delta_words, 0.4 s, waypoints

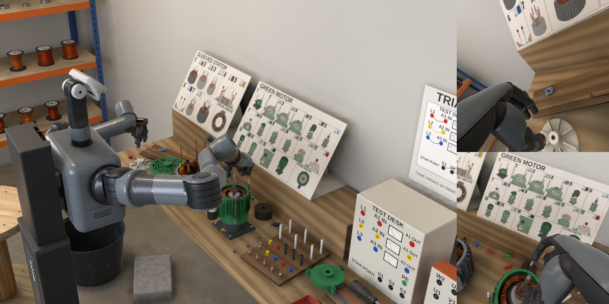R 30 1057 1764, -19 94 28, 83 0 56, 28, tips 17 16 108, 27 76 109, 6 44 75, -13 40 67. L -384 1173 2236, 0 100 -1, -22 -1 -98, 36, tips 17 -20 123, 26 -73 125, 6 -73 125, -13 -40 67. Base. Camera 1292, 0 48 88, 100 0 0

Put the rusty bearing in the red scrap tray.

R left 1 down 72 near 1 tipaway 0 open 1t500500500i500500500m500500499r500500500 L right 0 tipaway 0 close 1t500500500i500501500m500500500r500500500 B500500500
